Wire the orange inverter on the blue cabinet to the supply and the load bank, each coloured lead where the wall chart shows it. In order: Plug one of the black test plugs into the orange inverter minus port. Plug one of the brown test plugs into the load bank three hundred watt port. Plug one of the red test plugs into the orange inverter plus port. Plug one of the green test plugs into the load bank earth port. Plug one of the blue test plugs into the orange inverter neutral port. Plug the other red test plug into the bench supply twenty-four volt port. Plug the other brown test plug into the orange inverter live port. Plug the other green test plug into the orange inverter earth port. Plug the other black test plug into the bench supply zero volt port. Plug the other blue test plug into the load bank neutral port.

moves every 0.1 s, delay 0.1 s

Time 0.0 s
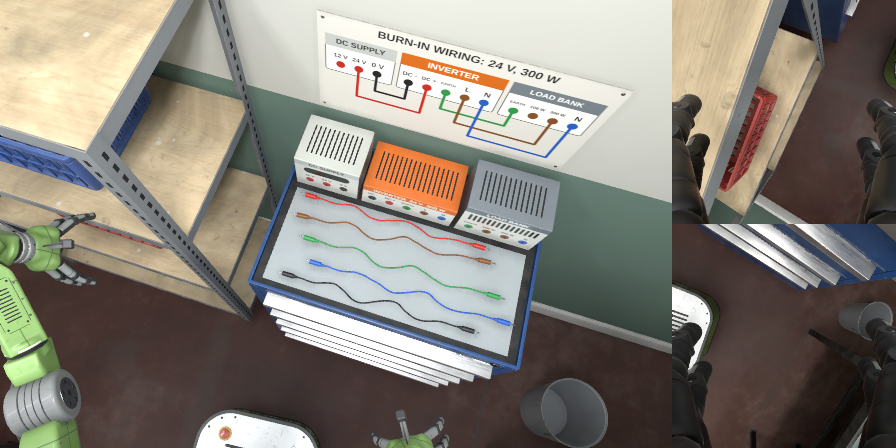C569 R541778231514596523596481521126t518426647i518574647m482574647r482426647e469753187 L358754331527592528506527404126t518574647i518426647m482426647r482574647e367730250

R500500499 L500499499
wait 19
Re503506501 Le500499500
R501499500t500501500i500499500m500499500r500501500 Lt500499500i500501500m500501500r500499500
R500500499t500507500i500494500m500494500r500506500 Lt500493500i500507500m500507500r500493500
Rt500512500i500488500m500488500r500512500 Lt500488500i500512500m500512500r500488500
Rt500511500i500489500m500489500r500511500 L500499499t500489500i500511500m500511500r500489500
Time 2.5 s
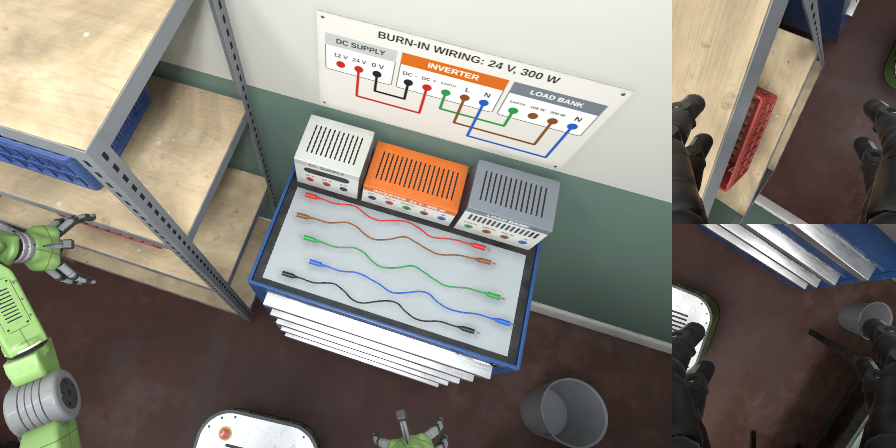C569 R541779231514596523596481521122t518431647i518569647m482569647r482431647e470754188 L358754331527592528506527404122t518569647i518431647m482431647r482569647e367730249

Rt500508499i500490499m500490499r500510499 Lt500491500i500511500m500511500r500489500
Rt500506500i500489500m500489500r500511500 Lt500494500i500511500m500511500r500489500
Rt500505500i500489500m500489500r500511500 Lt500496500i500511500m500511500r500489500
Rt500506500i500488500m500488500r500512500 Lt500495500i500511500m500511500r500489500
Rt500507500i500489500m500489500r500511500 Lt500493500i500511500m500511500r500489500
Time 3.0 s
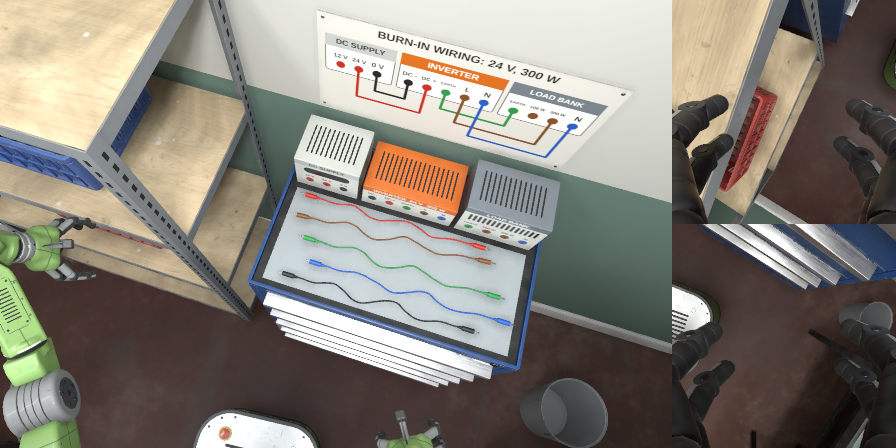C569 R540779231514596523596481521091t518444647i518551647m482551647r482449647e470754188 L358754331527592528506527404091t518556647i518449647m482449647r482551647e367730249

Rt500508500i500489500m500489500r500511500 Lt500492500i500511500m500511500r500489500
Rt500508500i500488500m500488500r500512500 Lt500491500i500511500m500511500r500489500
Rt500509500i500488500m500488500r500512500 Lt500491500i500512500m500512500r500488500
Rt500509500i500488500m500488500r500512500 Lt500491500i500512500m500512500r500488500
Rt500509500i500488500m500488500r500512500 Lt500492500i500512500m500512500r500488500
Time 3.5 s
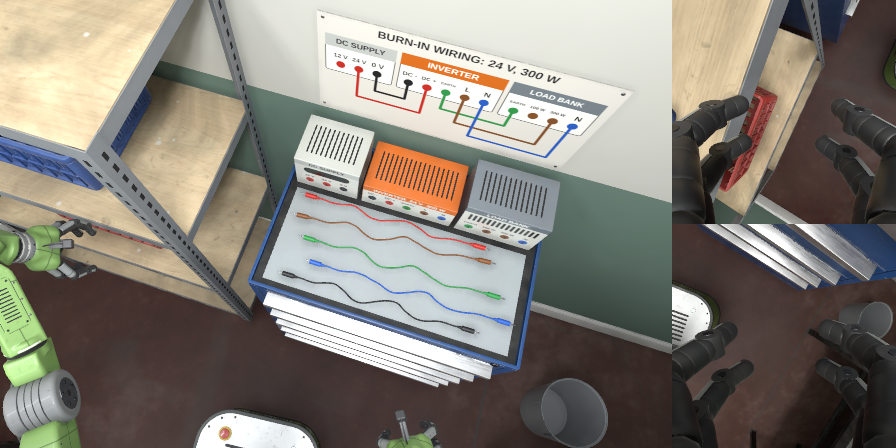C569 R540779231514596523596481521060t518457647i518534647m482534647r482466647e470754188 L358754331527592528506527404061t518543647i518466647m482466647r482534647e367730249

Rt500512500i500487500m500487500r500513500 Lt500489500i500513500m500513500r500487500
Rt500512500i500489500m500489500r500511500 Lt500488500i500512500m500512500r500488500
Rt500512500i500494500m500494500r500506500 Lt500487500i500506500m500506500r500494500
Rt500512500i500496500m500496500r500504500 Lt500487500i500504500m500504500r500496500
Rt500503499i500493498m500493498r500507498 Lt500496499i500507498m500507498r500493498
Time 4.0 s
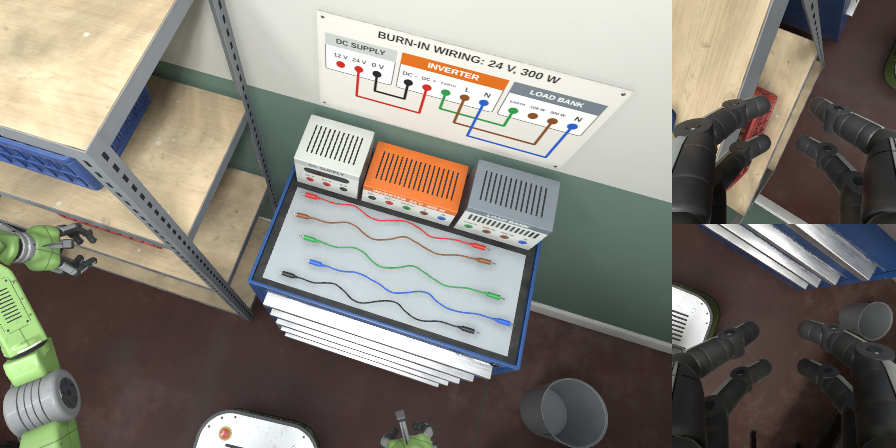C569 R540779231514596523596481521028t518475647i518519647m482519647r482481647e470754188 L358754331527592528506527404028t518525647i518481647m482481647r482519647e367730249

Rt500511495i500481492m500481492r500519492 Lt500489495i500519492m500519492r500481492
R501498500t500504500i500501500m500501500r500499500 L501500498500500502500t500498500i500501500m500501500r500499500
R508490508502499498500t500507499i500494498m500494498r500506498 L504507496496498513500t500492498i500507497m500507497r500493497
R516481516505498496500t500496503i500510504m500509504r500491504e517498507 L507513494492495526500t500504502i500490503m500491503r500509503
R518480519505498495500t500499501e518498508 L507509493492493535500t500501501i500493502m500493502r500507502
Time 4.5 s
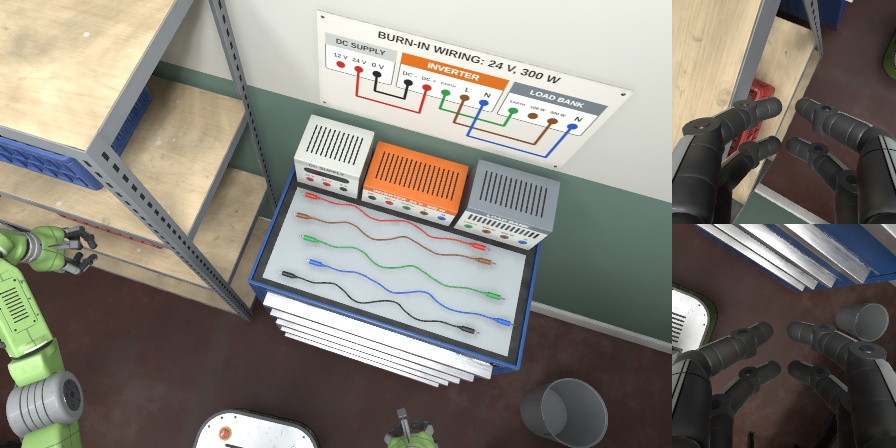C569 R542776233516595525595478521008t518485645i518509644m482509644r482490644e471754188 L359756331516595525505525403007t518515645i518491644m482491644r482509644e368730249

R517483517504498495500m500507502r500493502e515498507 L504498492495492539500i500492503m500492503r500508503e530503495
R516481520504496493500 L499484491500492542500e529508494
R517476524504494491500e511501506 L496472490503493543500e527510493
R518473530503491488500e521498513 L494455489507493544500
R520472535501489485500e514499509 L494441487510494545500e521508489
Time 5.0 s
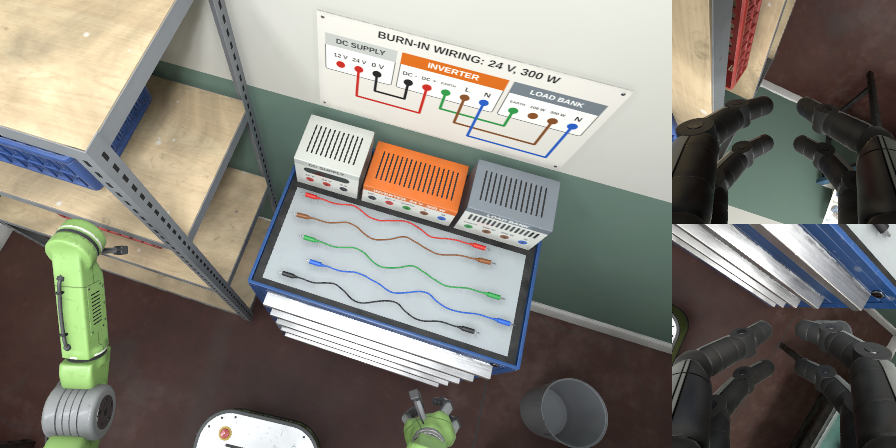C569 R552765245525591533590465526018t518483646i518517647m482517646r482483647e480753193 L357750327449583521502525403018t518517646i518483647m482483647r482517647e383732246

R522472541499485479500e509496508 L495426482513494546500e518513489
R523472547497482473500 L497415477514495547500
R522473551494480467500 L498405472513495549500
R521473553493479463500 L499399469512495551500
R517472553493479460500 L500401470508496549500
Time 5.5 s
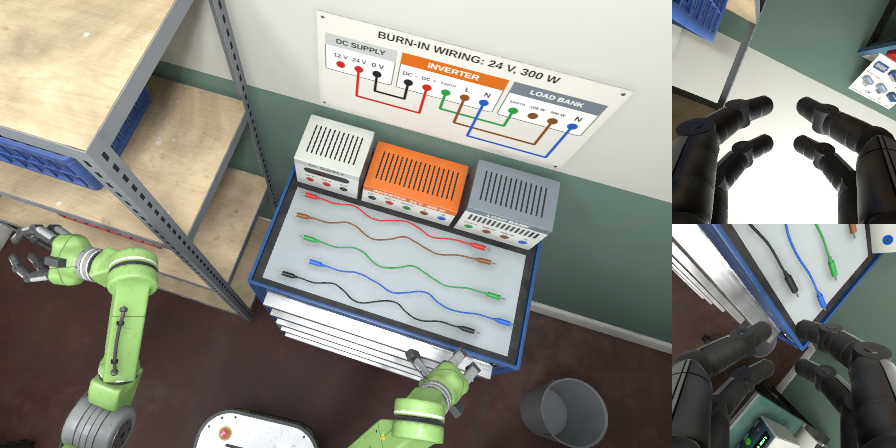C569 R564752268552577539556436552018t518483646i518517647m482517646r482483647e488751201 L354707316405515526482541410018t518517646i518483647m482483647r482517647e391737239

R513470552494481458500 L501409474504497546500
R507467548496483458500 L504420481500499543500
R503465544497484459500 L506430488498500540500
R500462541497486459500 L509439494496501537500
R497459539497487458500e498506502 L513446498494502535500e490506489
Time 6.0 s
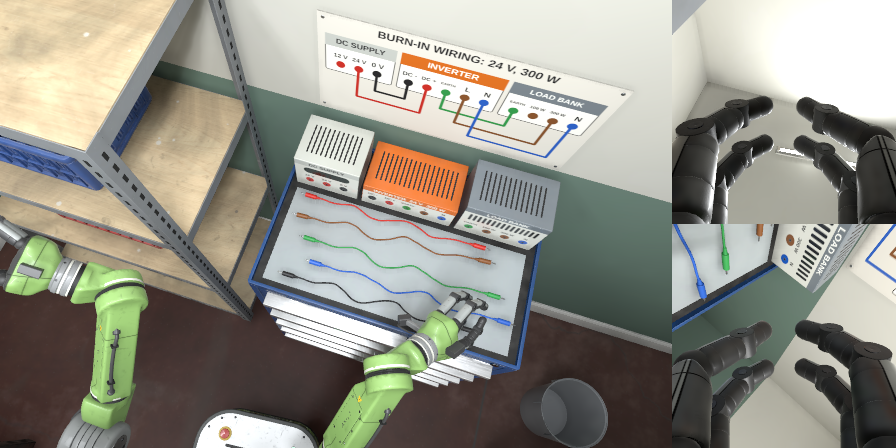C569 R571734294578534553487427567018t518483646i518517647m482517646r482483647e488756207 L356663307419446524459521411018t518517646i518483647m482483647r482517647e388740232

R494455536497488457500e497501500 L518454502493504535500e491509490
R491453532497489456500 L522461503493505534500
R488451528496491454500 L527467503493505534500
R487452524495493453500 L531474503492505534500
R488462518495495462500 L529484503493504528500
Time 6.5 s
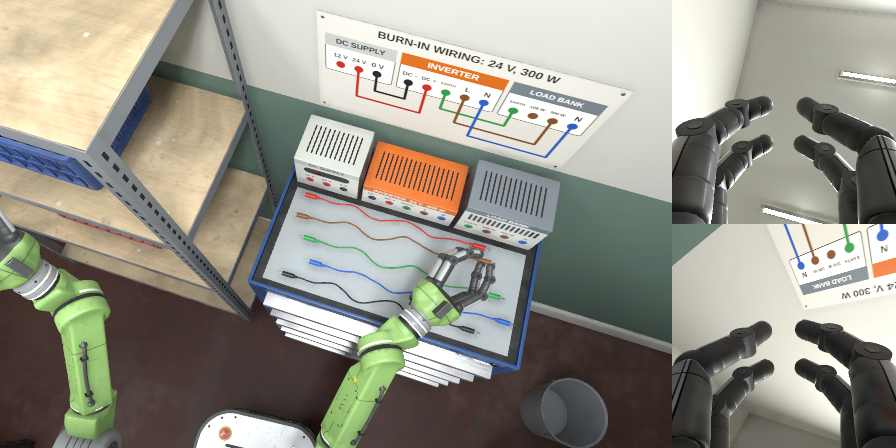C569 R567709312572480566432465564018t518483646i518517647m482517646r482483647e488757210 L369641309463415536452484414018t518517646i518483647m482483647r482517647e384743227

R491475510496497472500 L523492501495503521500
R493482506496498479500 L520496500496503517500
R494484506496498481500 L518497500496503516500
R494483506496498481500 L517497500496502515500
R493485506496498480500 L518498500497502515500
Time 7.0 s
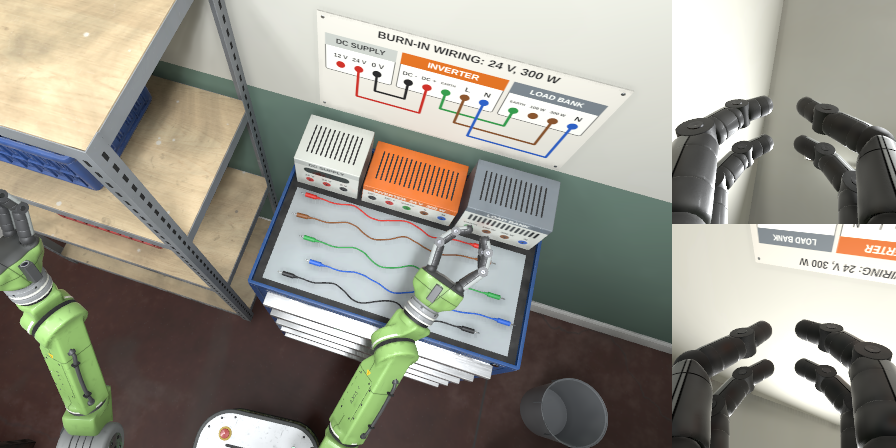C569 R562696318554457572421504562018t518483646i518517647m482517646r482483647e491756213 L381637310495411545457461418018t518517646i518483647m482483647r482517647e382750229

R493486505495499480500e502471496 L519501500497502515500
R492487504495499481500e502471497 L519501498497502515500e497513523
R492486503495499481500e504476499 L519502497496502514500e496503509
R490486504493498478500e506481503 L522504495496502516500e496500505
R485487507488498468500 L533512496495502524500
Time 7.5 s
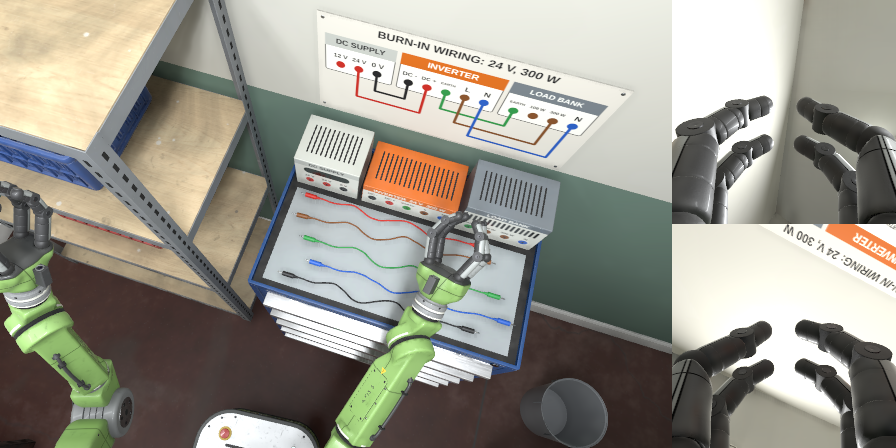C569 R558689321536448577427536558018t518483646i518517647m482517646r482483647e492744212 L392638310518415550466447422018t518517646i518483647m482483647r482517647e381760244

R480489511483498458500 L543521498493502533500
R475497513479498455500 L546532499492502538500
R473506512477497456500e511486504 L543540499492501540500e494495502
R471514509476496457500e510494505 L538550499491499542500
R470519505475496459500e507496504 L533556500490497544500e497494503
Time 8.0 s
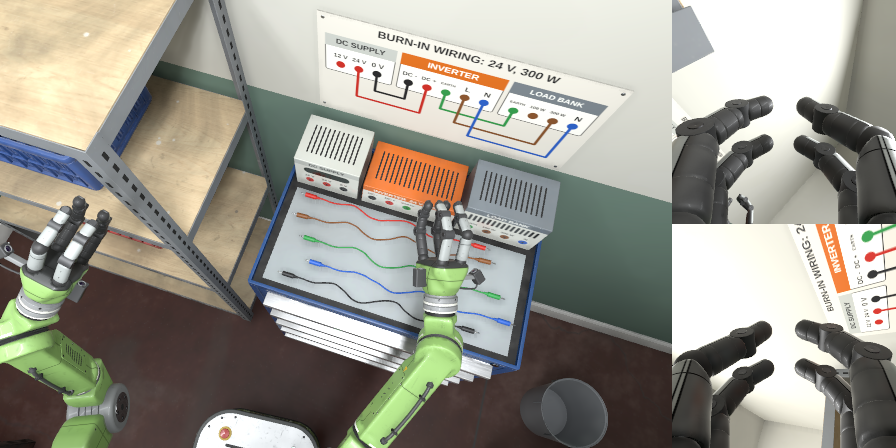C569 R546689328499464593473590535018t518483646i518517647m482517646r482483647e497735214 L415654310561446558503428430018t518517646i518483647m482483647r482517647e378760246

R468524500474496460500e503497504 L524560503489496543500e499493507
R466526496474495459500 L514561505489494543500
R463529492473494458500e498501507 L502562507487492545500
R460528486473493458500 L491560506487489546500
R458524478473493457500 L479554504487486547500
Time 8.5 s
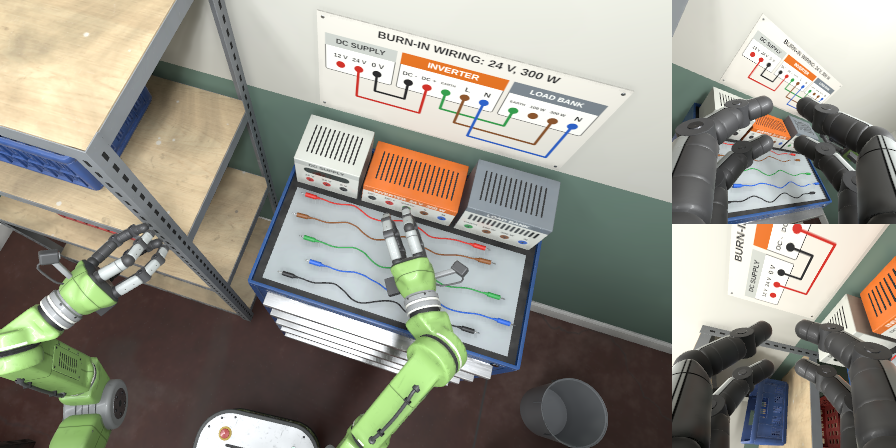C569 R528704327483516597542591492018t518483646i518517647m482517646r482483647e498734215 L423686312571511570562442447018t518517646i518483647m482483647r482517647e379755248

R456518470474492457500 L469545501487484547500
R455507461477492457500 L460529494488482546500
R456498454479492458500e485511515 L459515489489483541500
R456486446483492458500e484515519 L473505490493489526500
R462480447487493462500e479504510 L489503495
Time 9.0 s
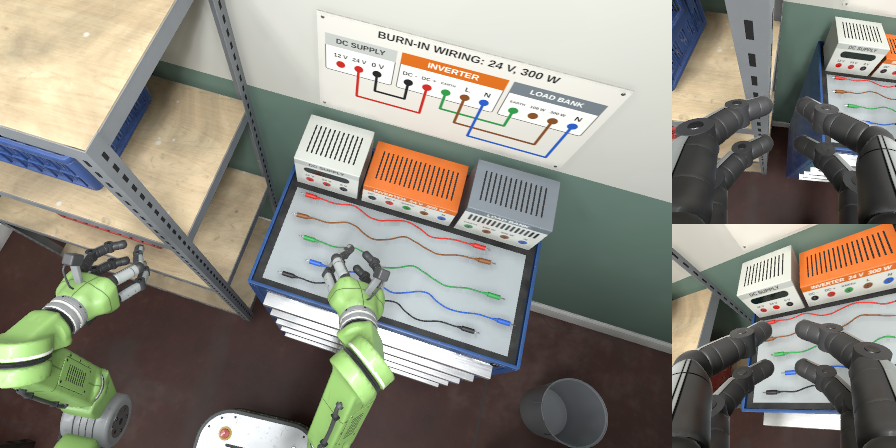C569 R507711308504559580592530474018t518483646i518517647m482517646r482483647e488734214 L405705311521562575597496476018t518517646i518483647m482483647r482517647e387741243

R475486466491495477500e483494499
R489494487495497491500 L499500500500499500500
hold
hold
hold
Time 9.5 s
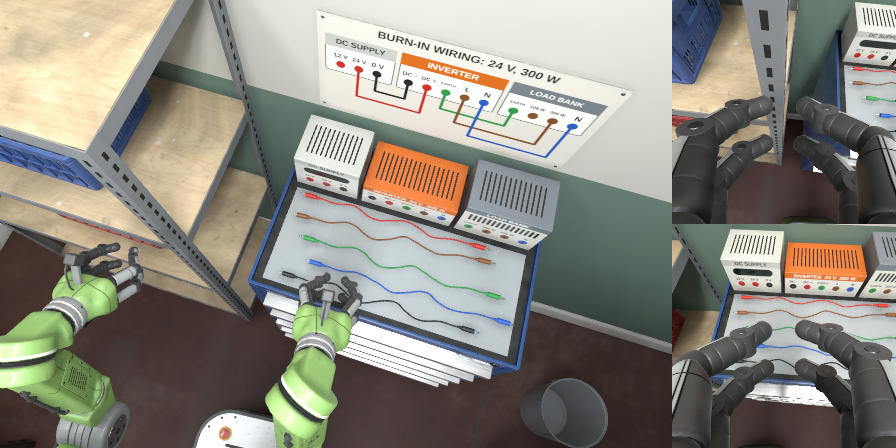C569 R499706297518564575597499478018t518483646i518517647m482517646r482483647e482735216 L404705311517564575598500478018t518517646i518483647m482483647r482517647e388738240

hold
L499499497
R498498497 L499499496
hold
Le498495491
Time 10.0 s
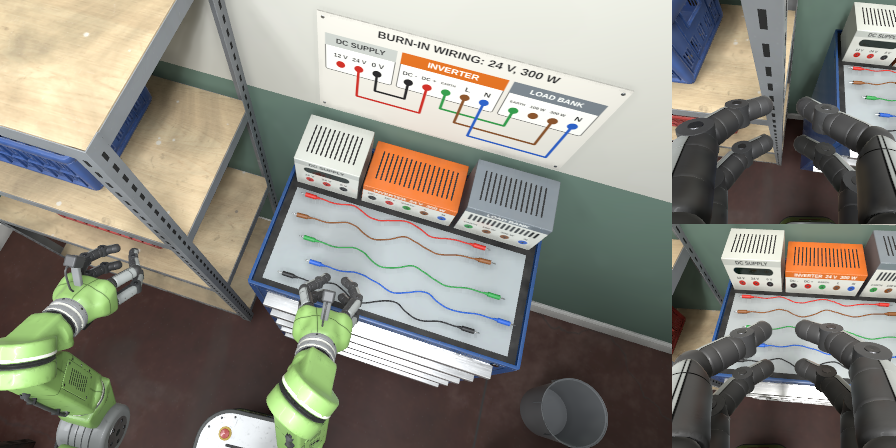C569 R499706296517565574598500478018t518483646i518517647m482517646r482483647e482735216 L404705310517564575598500478018t518517646i518483647m482483647r482517647e388738239

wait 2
L500499499 B500499500
B502493499
B505484498
B508474496
B510466495
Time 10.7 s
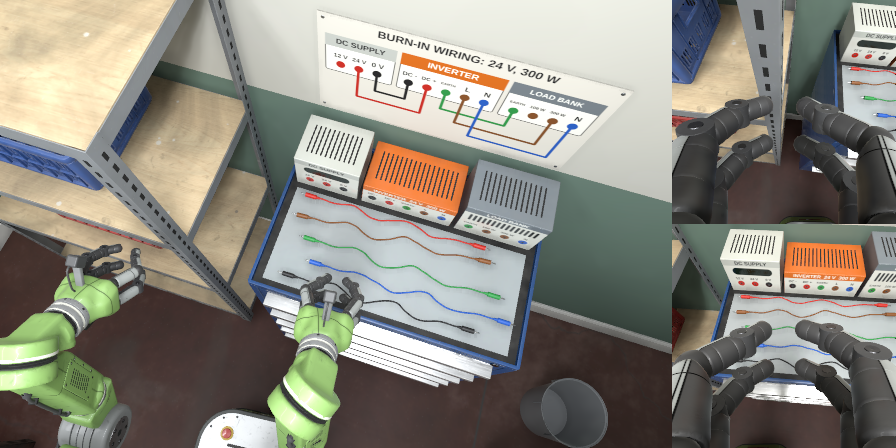C569 R501705296518564574597499478018t518483646i518517647m482517646r482483647e485734216 L406705310517564575598500478018t518517646i518483647m482483647r482517647e391738239

B512457494
B515450493
B517443492
B518439491
B518435491
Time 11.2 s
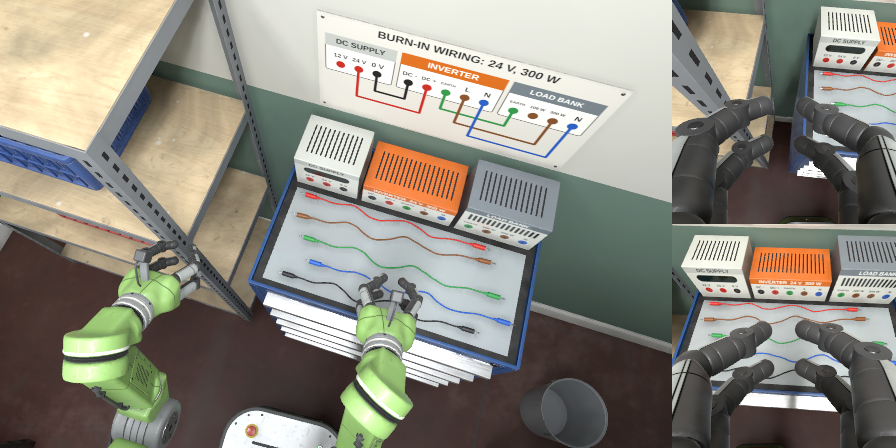C569 R528706296519565574597500476018t518483646i518517647m482517646r482483647e509734216 L434705312519564574597500476018t518517646i518483647m482483647r482517647e416737242

B519434490
B519433490
B519433490
B518435491
B518439491
